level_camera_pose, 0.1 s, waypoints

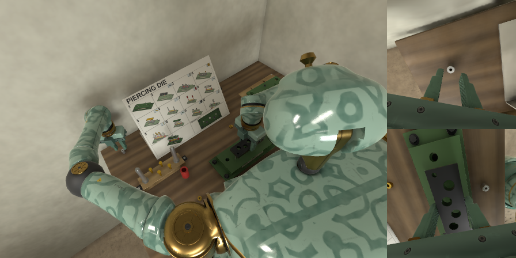R 132 693 444, 0 100 0, 57 0 -82, 48. L -419 734 492, -1 100 0, 100 1 8, 30. Base. Camera 779, -9 79 61, 99 12 0
R533673361500600500557500418048 L395684373499600500600501508030 B500500500

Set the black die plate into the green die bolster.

R532675363499600500557500418038
